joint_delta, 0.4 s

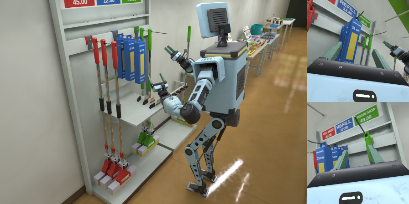R joints 59 22 -66 121 -59 -64 -100, 476 -33 504, 78 16 60, 19 -98 0, 60. L joints -7 63 -13 126 -118 -44 -11, 392 298 376, 70 -39 60, -50 -87 1, 92. Torso joints 518. Base. Camera -421 1602 961, 47 -75 -46, -84 -54 0

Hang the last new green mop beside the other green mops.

R500500500499500500501500 L501500499499500500500500 B497430500
